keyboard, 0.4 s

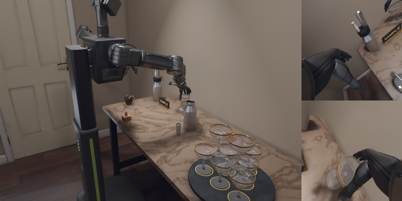R 234 571 1574, 4 100 6, 52 -8 85, 81, tips 9 -21 98, 18 97 101, 4 98 101, -11 98 97, -23 97 78. L -171 443 1808, 0 100 0, -87 0 -49, 81, tips 13 10 103, 18 -89 104, 3 -90 105, -11 -90 102, -24 -88 86. Base. Camera 675, -1 35 94, 100 2 0

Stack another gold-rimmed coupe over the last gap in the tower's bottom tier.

R> x6 thumb 1 21 6 index 2 -10 3 middle -1 -9 2 ring -2 -11 2
